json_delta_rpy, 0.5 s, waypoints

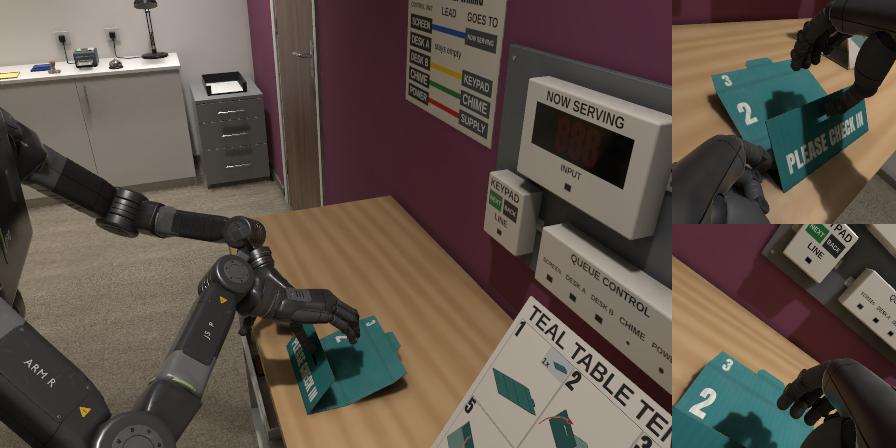R 533 -133 74, 32 -4 -95, 94 -12 32, 56, tips 16 12 124, 21 82 126, 4 83 125, -12 83 122, -27 85 109. L 455 -20 18, -41 -59 -69, -88 47 13, 72, tips 15 12 123, 16 -106 124, 6 -43 74, -10 -40 67, -21 -39 60. Base. Camera 305 -856 695, 29 84 -46, 94 -34 -3

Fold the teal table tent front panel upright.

{"right": {"position": {"x": 27.4, "y": -26.9, "z": 28.9}, "rotation": {"roll": 4.5, "pitch": 11.9, "yaw": 1.0}, "thumb": {"thumb_x": -0.6, "thumb_y": 0.1, "thumb_z": 0.1}, "index": {"index_x": 0.0, "index_y": 0.1, "index_z": 0.0}, "middle": {"middle_x": 0.0, "middle_y": -0.6, "middle_z": 0.3}, "ring": {"ring_x": -0.1, "ring_y": 0.3, "ring_z": 0.0}}, "left": {"position": {"x": -1.9, "y": 1.6, "z": -4.1}, "rotation": {"roll": 0.8, "pitch": 1.0, "yaw": 0.1}, "thumb": {"thumb_x": -0.1, "thumb_y": -0.4, "thumb_z": 0.1}, "index": {"index_x": -4.8, "index_y": 3.0, "index_z": 0.0}, "middle": {"middle_x": 0.3, "middle_y": -0.5, "middle_z": 0.9}, "ring": {"ring_x": -0.1, "ring_y": 0.0, "ring_z": -0.5}, "little": {"little_x": 0.6, "little_y": 0.9, "little_z": 0.7}}, "base": {"forward": 0.1, "left": 0.0, "turn_left": 0.0}}
